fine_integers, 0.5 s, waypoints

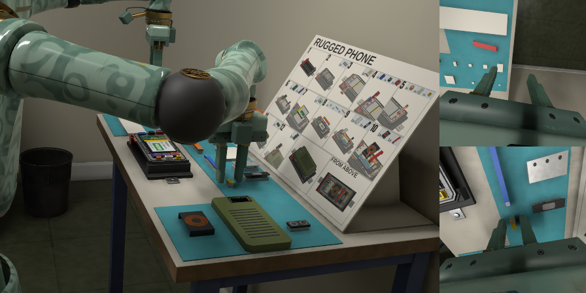R 537 -191 21, 0 0 -100, 100 1 0, 26. L 502 291 113, 0 0 -100, 11 99 0, 58. Base. Camera 167 -1055 403, 35 88 -33, 94 -34 10
53723,-19106,2096,22073,22276,-2,2644,50165,29063,11260,1789,31337,-19,5779,0,0,0

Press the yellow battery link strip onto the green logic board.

53760,-19102,2074,22113,22321,-111,44,50145,29058,11252,1792,31337,-19,5779,-2,-7,-4
